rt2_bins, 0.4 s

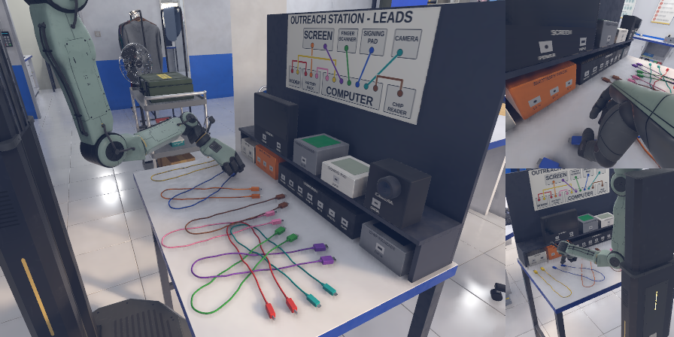R 550 151 34, 42 18 -89, 40 -92 0, 11, tips 22 35 129, 23 78 130, 8 52 89, -13 49 80. Camera 172 -937 566, 35 84 -42, 92 -39 -1

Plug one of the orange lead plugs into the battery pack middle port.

0 131 81 137 128 128 70 231 128 128 128 128 128 128 128 128 128 128 128 128
